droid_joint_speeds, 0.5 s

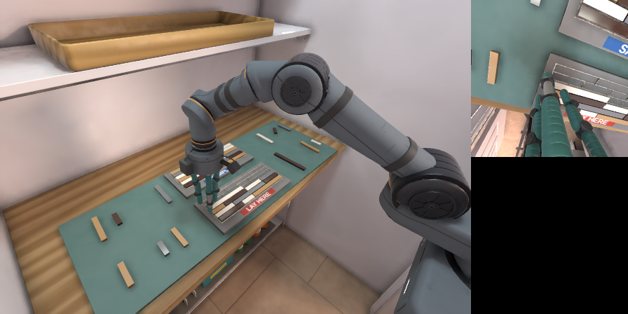R joints -2 -18 55 69 -16 69 -61, 640 169 68, -6 2 -100, 86 -50 -6, 38. Torso joints 750. Camera 256 472 612, 54 -58 -61, -71 -70 4

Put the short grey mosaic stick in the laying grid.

[-0.21, 0.06, 0.05, -0.11, -0.01, 0.01, 0.90, 0.70, 0.000]
